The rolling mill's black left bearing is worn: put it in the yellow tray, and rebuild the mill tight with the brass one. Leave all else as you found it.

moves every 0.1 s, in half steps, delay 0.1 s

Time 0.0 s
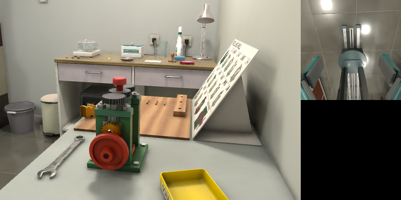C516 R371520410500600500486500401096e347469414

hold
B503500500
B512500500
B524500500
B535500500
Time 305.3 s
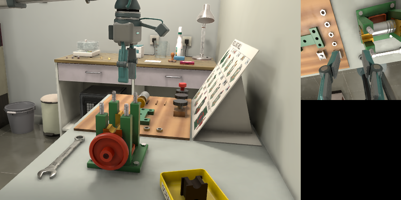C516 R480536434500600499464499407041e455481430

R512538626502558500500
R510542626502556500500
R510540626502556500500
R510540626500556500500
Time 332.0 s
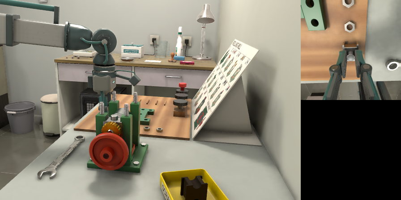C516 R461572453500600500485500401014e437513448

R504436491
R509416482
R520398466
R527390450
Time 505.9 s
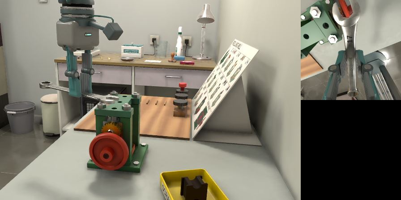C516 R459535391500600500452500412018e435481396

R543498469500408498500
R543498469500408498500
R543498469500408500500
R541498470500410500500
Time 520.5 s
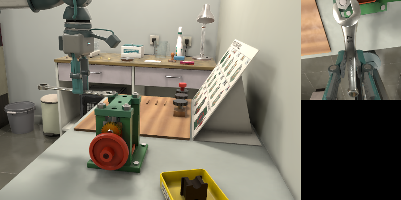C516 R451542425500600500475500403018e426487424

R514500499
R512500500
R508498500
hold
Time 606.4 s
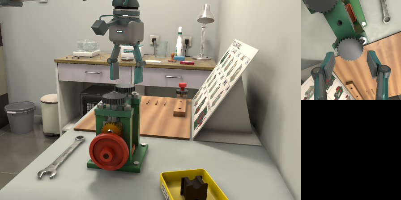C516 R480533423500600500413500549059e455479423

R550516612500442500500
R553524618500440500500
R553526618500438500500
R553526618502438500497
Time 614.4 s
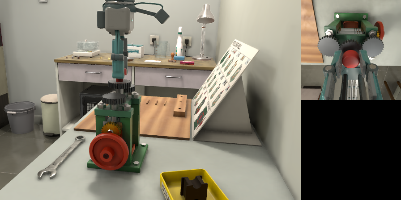C516 R477528408500600500491500400030e453474409

R500510500
R500512500
R500512500
R500512500
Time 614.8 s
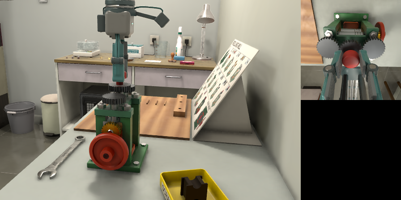C516 R477530408500600500491500400030e453476409

R500512500
R500514500
R500512500
R498508500
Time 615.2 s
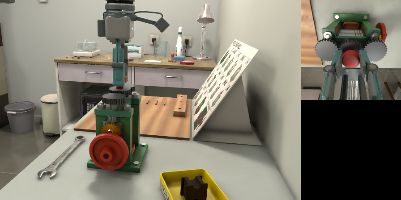C516 R478532408500600500491500400030e453478409

hold
hold
R500500500
hold
R500502500500500500515
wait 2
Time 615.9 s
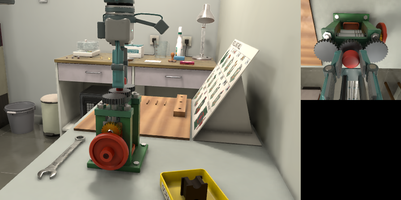C516 R477533408500600500491500400030e453479410

hold
hold
hold
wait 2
R500482500
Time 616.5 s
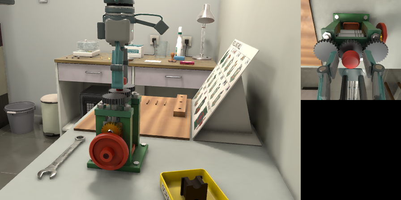C516 R477533408500600500491500400046e453479410

R498462500500500500504
R492436502
R478424502500500500525
R443434509
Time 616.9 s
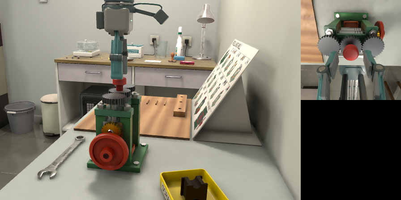C516 R477526408500600500491500400050e452475410

R405458514500500500534
R381478517
R383490517500500500516
R407494512
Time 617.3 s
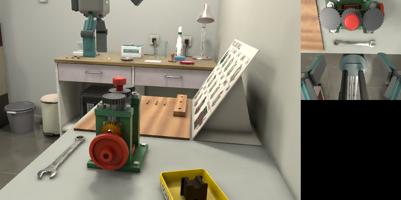C516 R461519410500600500492500400090e439467411

R434498509
R464500505
hold
hold
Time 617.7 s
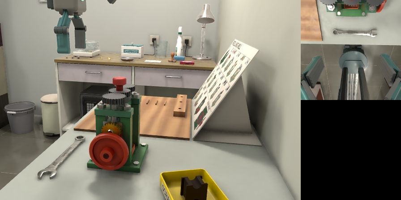C516 R450518412500600500491500400096e426467413

hold
hold
hold
hold
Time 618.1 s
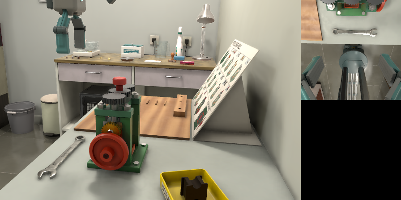C516 R450518412500600500491500400096e425467413

hold
hold
hold
hold
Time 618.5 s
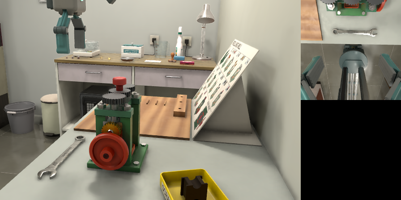C516 R450518412500600500491500400096e425467413

done
